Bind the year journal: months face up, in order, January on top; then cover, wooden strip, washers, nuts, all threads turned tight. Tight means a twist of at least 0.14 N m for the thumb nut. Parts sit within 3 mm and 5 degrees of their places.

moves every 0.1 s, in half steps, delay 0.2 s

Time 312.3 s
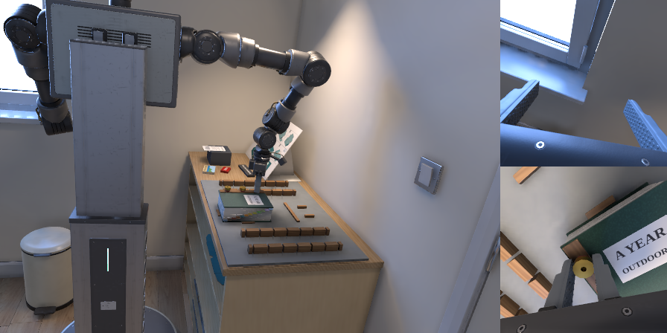C519 R522645590500600500477500403025e556521582 L292557668466549581592498540110e329596590

R498500501500614500500
R498500501500614500500
R500500500500612500500
R499500498498588501500
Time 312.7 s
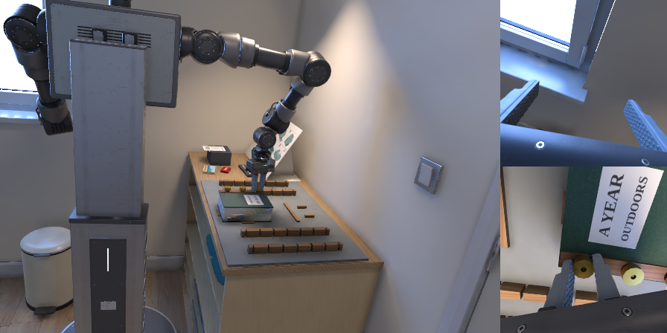C519 R522645590500600500413500451025e556521582 L292557668466549581592498540110e329596590

R499500498500560500500
R500500500500532500500
R499500498500514500500
hold
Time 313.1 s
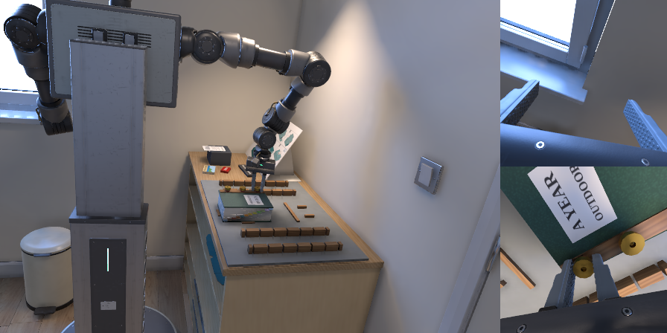C519 R522645590500600500401500513024e556521582 L292557668466549581592498540110e329596590

hold
R500500500500502500526
hold
hold
